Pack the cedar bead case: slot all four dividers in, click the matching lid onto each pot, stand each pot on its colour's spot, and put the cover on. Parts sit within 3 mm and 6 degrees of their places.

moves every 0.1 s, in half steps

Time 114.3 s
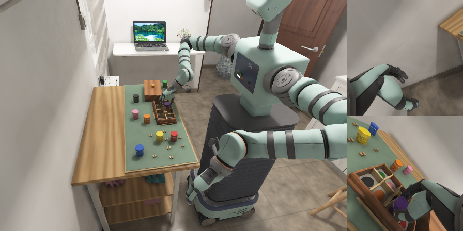C538 R502660485497600501403497474030t514517605i520560606m506561604e531592561 L529640328500600500580500561050t512492604i520430605m505430605e614565322

hold
R503498501t500506499i500497499m500498499
Rt500501500i500500501m500499500
Rt500499500i500501500m500501500
R501496502t500498500i500501500m500502500
R501492502t500498500i500502499m500502500
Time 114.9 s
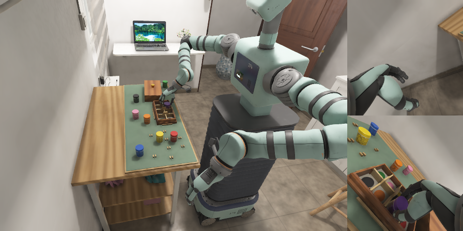C538 R502660485497600501403497474034t514515605i520561606m506562605e531592561 L529640328500600500580500561050t512492604i520430605m505430605e614565322

R503488501t500497500i500503500m500503500
R503480501t500493500i500509500m500508501
R495472503
R465470516500498500500t499496500
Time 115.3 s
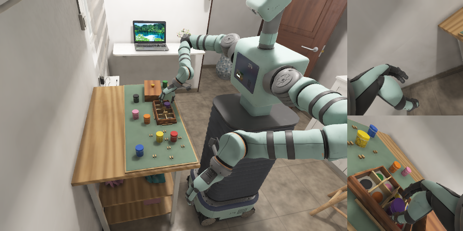C538 R501657485497600501403497474047t513509605i520569606m506569605e531589562 L529640328500600500580500561050t512492604i520430605m505430605e614565322

R434474531499494498500e506456513
R412482538499494498500
R403490542499494498500
R399494544499492498500
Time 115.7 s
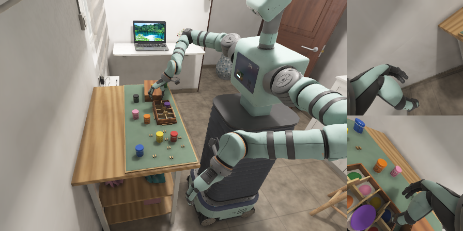C538 R484653493498600501405499470050t513508605i520571606m506571606e532582564 L529640328500600500580500561050t512492604i520430605m505430605e614565322

R399496544500492500500
R399498544500494500500
R404504544499494498500
R417512537497494499500
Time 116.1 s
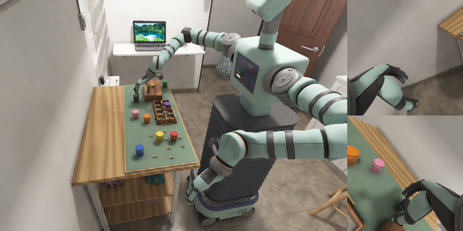C538 R461654502500600501406501465050t513508605i520571606m506571606e529580561 L529640328500600500580500561050t512492604i520430605m505430605e614565322

R435516529498494501500e478510471
R465510516
R491502504
hold
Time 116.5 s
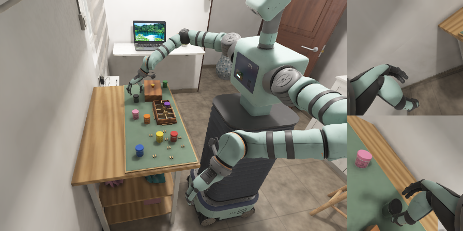C538 R452656506500600500407500462050t513508605i520571606m506571606e526581558 L529640328500600500580500561050t512492604i520430605m505430605e614565322

hold
hold
hold
R503500501
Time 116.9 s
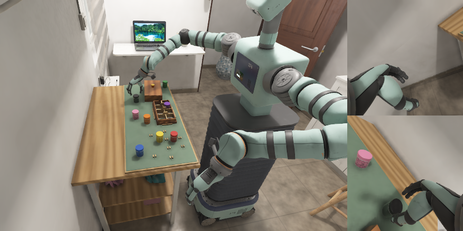C538 R452656506500600500407500462050t513508605i520571606m506571606e526582558 L529640328500600500580500561050t512492604i520430605m505430605e614565322

hold
hold
R503498501
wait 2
R503510501t500505500i500496500m500495500
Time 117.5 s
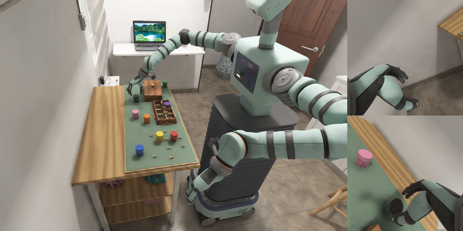C538 R452657506500600500407500462050t513508605i520570606m506571606e526582558 L529640328500600500580500561050t512492604i520430605m505430605e614565322

R503522501
R503522501t500506500i500496500m500495500
R501516502t500504500i500495500m500494500
Rt500504500i500495500m500494500
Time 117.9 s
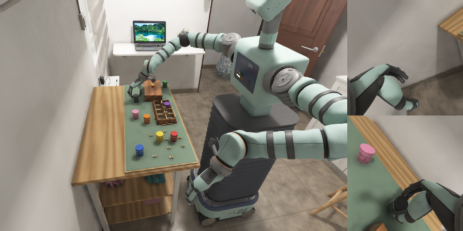C538 R452662506500600500407500462037t513514605i520565606m506563606e526585557 L529640328500600500580500561050t512492604i520430605m505430605e614565322

Rt500504500i500494500m500494500
Rt500504500i500494500m500494500
R503498501t500499500i500494500m500500499
Rt500504499i500498499m500498499
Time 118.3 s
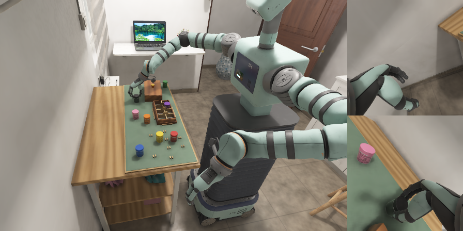C538 R452662506500600500407500462033t513514605i520560606m506560606e526585557 L529640328500600500580500561050t512492604i520430605m505430605e614565322

Rt500509498i500498499m500496498
Rt501514497i499496498m500494498
R503486498t501512498i499495499
R507462496500498500500i499494499
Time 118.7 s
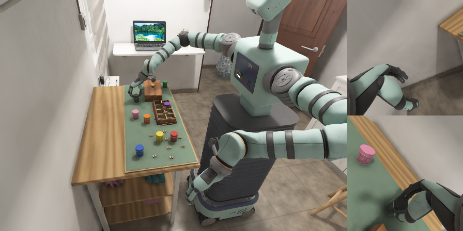C538 R452660506500600500407500462031t513517604i520561605m506560605e526584557 L529640328500600500580500561050t512492604i520430605m505430605e614565322

R517440489
R539428471500496500500
R557432456500494500500
R571448447502492499500
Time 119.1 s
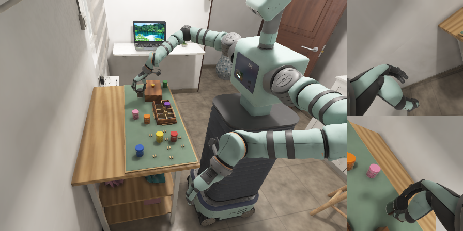C538 R461646499499600500409500459031t513516604i520560605m506560605e528577561 L529640328500600500580500561050t512492604i520430605m505430605e614565322

R579466439502492499500
R583478434499494498500
R584486435499494498500e492496491
R584494435499492498500e486500483
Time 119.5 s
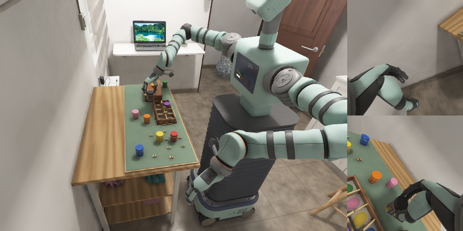C538 R479643484500600500411500454031t513516604i520560605m506560605e528575561 L529640328500600500580500561050t512492604i520430605m505430605e614565322

R586498434499492498500
R585496433500494500500
R586498434500494500500
R584500435499494498500
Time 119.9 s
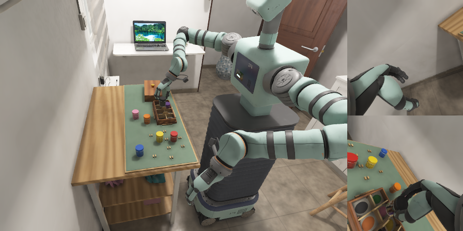C538 R498643469499600500413500450031t513516604i520560605m506560605e524578554 L529640328500600500580500561050t512492604i520430605m505430605e614565322

R574510442499494498500
R551532461500494500500
R530540480
R514524495499498498500
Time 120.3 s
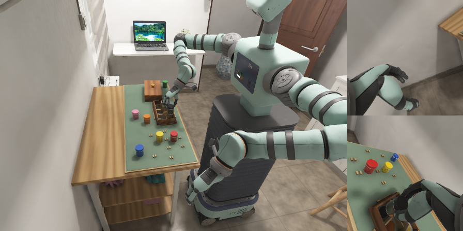C538 R507649461500600500415500447031t513516604i520560605m506560605e519586546 L529640327500600500580500561050t512492604i520430605m505430605e614565322

hold
hold
R501496502
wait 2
R501496502
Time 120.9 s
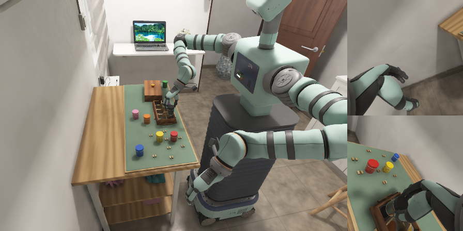C538 R507650462500600500415500447031t513516604i520560605m506560605e519586546 L529640328500600500580500561050t512492604i520430605m505430605e614565322

R499496503
hold
hold
R502504503
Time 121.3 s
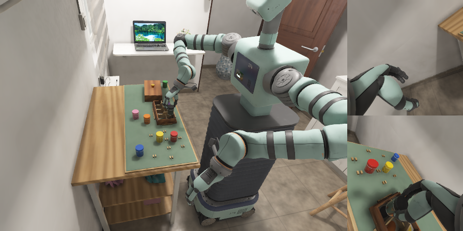C538 R507650462500600500415500447031t513516604i520560605m506560605e519586546 L529640328500600500580500561050t512492604i520430605m505430605e614565322

R502512503
R503524501497500499500
R501532502e502518496
R502532503500500500500
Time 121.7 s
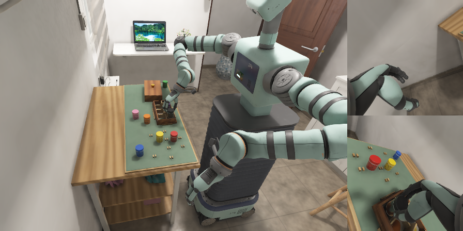C538 R507656462501600499415500447031t513516604i520560605m506560605e520590546 L529640328500600500580500561050t512492604i520430605m505430605e614565322

R501526502
R503520501
R501512502
R501504502
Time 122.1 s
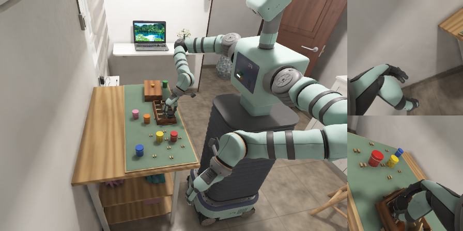C538 R507661462501600499415500447031t513516604i520560605m506560605e520593546 L529640328500600500580500561050t512492604i520430605m505430605e614565322

hold
hold
Rt501509499i500496499m499495499
Rt500503500i500499500m500498500
R501496502t500499500i500501500m500501500
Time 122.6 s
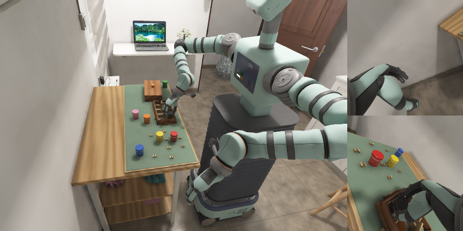C538 R507661462501600499415500447032t513515605i520561605m506560605e520593546 L529640328500600500580500561050t512492604i520430605m505430605e614565322

R501494502t500499500i500501500m500502500
R501492502t500498500i500502500m500502500
R502486503t500498500i500503500m500502500
R502478503t500495500i500506500m500506500
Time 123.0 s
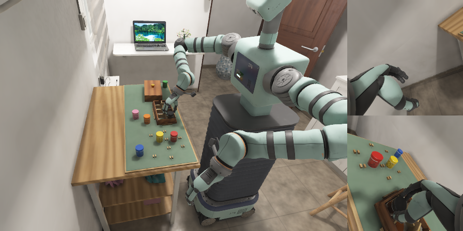C538 R507659462500600499415500447037t513513605i520564605m506563605e520592546 L529640328500600500580500561050t512492604i520430605m505430605e614565322

R502474496t500494500i500508500m500508500
R507476464500496500500
R512482429500490500500
R515490408500488500500e470510414
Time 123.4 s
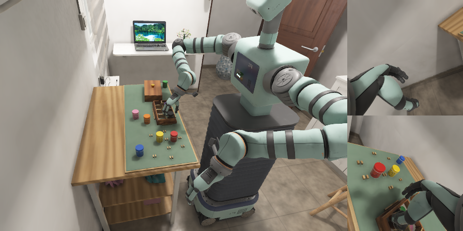C538 R508655451501600500418500443049t512508605i520570605m506570605e517591539 L529640328500600500580500561050t512492604i520430605m505430605e614565322

R516494399501488502500e474510401
R517496397501486502500e483512400
R517498401498486501500e492514406
R515504415498490501500e498514419
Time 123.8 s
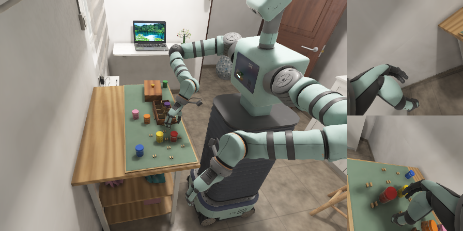C538 R511655429500600501424501435050t512508605i520571605m506570605e513594517 L529640327500600500580500561050t512492604i520430605m505430605e614565322

R511508434498492501500
R507504464498494501500
R503500491
hold
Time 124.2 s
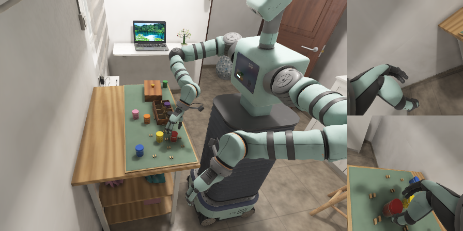C538 R512656421500600501426500433050t512508605i520571605m506570605e513596508 L529640328500600500580500561050t512492604i520430605m505430605e614565322

hold
hold
hold
R500512500t500506500i500495500m500495500
R500524500
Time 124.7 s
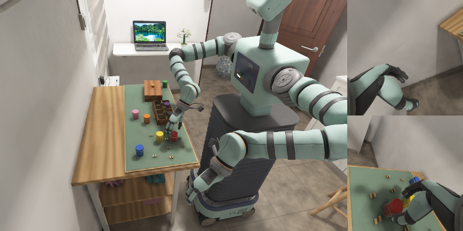C538 R512658421500600500426500433048t513509605i520570605m506569605e513597508 L529640327500600500580500561050t512492604i520430605m505430605e614565322

R499522503t500506500i500495500m500495500
R501516504t500505500i500495500m500495500
Rt500504500i500495500m500495500
Rt500504500i500495500m500495500
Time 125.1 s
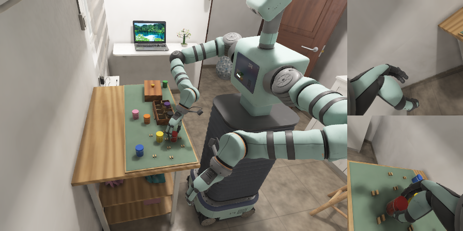C538 R512662421500600500426500433035t513515605i520563605m506562605e514599508 L529640328500600500580500561050t512492604i520430605m505430605e614565322

R501498502t500499500i500495500m500495500
Ri500494500m500500499
Rt500505499i500499499m500498499
Rt501511498i499499499m500497499
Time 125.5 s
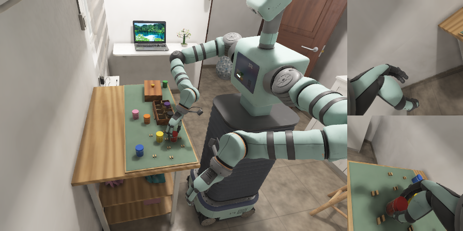C538 R512662421500600500426500433033t513514605i520559606m506561605e514599508 L529640327500600500580500561050t512492604i520430605m505430605e614565322

R502494503t501513498i499498499m500496499
R502472506499504498500t501509499
R499448513499508498500t500507499
R495434535498510501500
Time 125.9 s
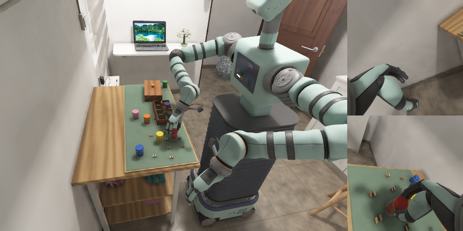C538 R512656422501600500424500435031t513517604i520561605m506561605e513596510 L529640328500600500580500560050t512492604i520430605m505430605e614565322

R493432561500514500500t500508499e488448549
R489444580500516500500t500509498i500496499m499494498
R485460592500516500500t500510498
R484474598502514499500t500511498m500493498
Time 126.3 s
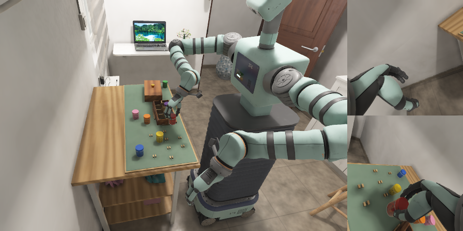C538 R509645438500600499417499444030t513517604i520558605m505561605e512587524 L529640328500600501580500560050t512492604i520430605m505430605e614565322

R484482601502514499500t500510498
R484488601502516499500
R484494601502516499500
R484498601503516501500e537476583
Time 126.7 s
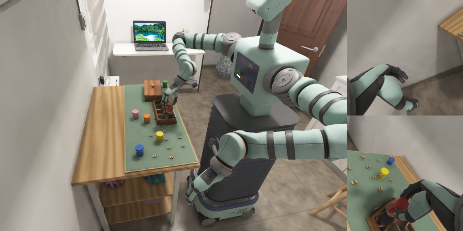C538 R506642460500600499411500454029t513518604i520558605m505561605e518583545 L529640328500600501580500560050t512492604i520430605m505430605e614565322

R485500602501516502500e546474585
R484498601500516500500e552474581
R484498601502516499500e556470576
R484500601502516499500
